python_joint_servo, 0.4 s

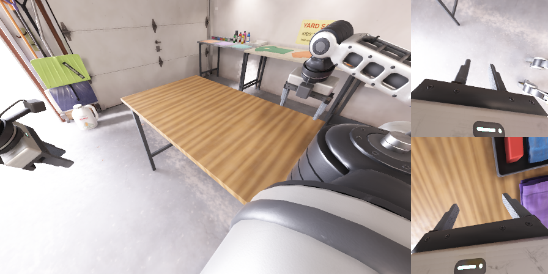R joints 93 126 -76 115 79 -99 -100, 166 -606 221, 4 -29 -96, -100 7 -7, 99. L joints 91 15 -92 68 95 -64 -38, 578 -14 162, 22 -38 -90, -98 -4 -22, 40. Torso joints 391. Base. Head -48 40. Camera 97 -63 474, 51 -57 -64, -74 -67 0
right.servo_j([1.628, 2.205, -1.329, 2.007, 1.377, -1.736, -1.745])
right.gripper.move(0.099)
left.servo_j([1.596, 0.265, -1.599, 1.183, 1.666, -1.113, -0.668])
left.gripper.move(0.040)
torso.move(0.391)
base.move(0.000, 0.000, 0.000)
head.move(-0.839, 0.697)

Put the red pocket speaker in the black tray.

right.servo_j([1.596, 2.037, -1.298, 2.104, 1.455, -1.766, -1.467])
right.gripper.move(0.102)
left.servo_j([1.596, 0.265, -1.599, 1.183, 1.666, -1.114, -0.669])
torso.move(0.390)
